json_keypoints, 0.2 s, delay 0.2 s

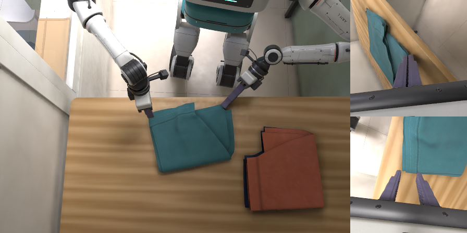R 530 -184 96, 13 13 -98, 91 37 17, 39. L 429 97 22, 62 -46 -64, -51 37 -77, 2. Base. Camera 818 -30 1193, -25 -5 -97, -20 98 0
{"right": {"points": [513.9, -199.8, 213.8, 502.9, -195.3, 90.7, 557.1, -173.3, 101.0]}, "left": {"points": [354.7, 152.3, 98.5, 423.7, 101.3, 13.9, 434.8, 93.2, 30.6]}, "base": [0.0, 0.0, 0.000]}

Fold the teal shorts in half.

{"right": {"points": [513.7, -199.6, 213.5, 502.7, -195.3, 90.5, 556.9, -173.2, 100.7]}, "left": {"points": [351.1, 156.9, 94.2, 422.5, 104.5, 12.6, 432.4, 97.2, 28.4]}}
